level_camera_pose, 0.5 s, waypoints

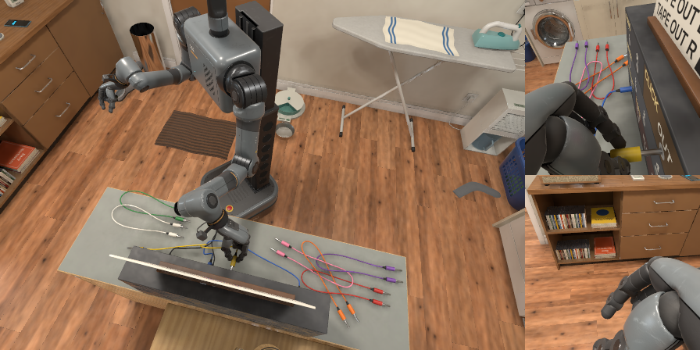R -622 907 880, -22 83 -51, -79 16 60, 11, tips 17 27 124, 25 65 125, 6 44 75, -13 40 67. L -45 896 248, -9 89 -46, -99 -11 -2, 2, tips 18 -33 124, 24 -57 125, 6 -45 63, -14 -43 56. Base. Camera 1076, 4 85 52, 100 -5 0
R345727470478583449421516560011t500500500i500500500m500500500r500500500 L489724312491589454401489498002t500500500i500500500m500500500r500500500 B500500500

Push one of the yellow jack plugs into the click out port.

Rm500500499 L488724310491589454401489498000t501489497i499510496
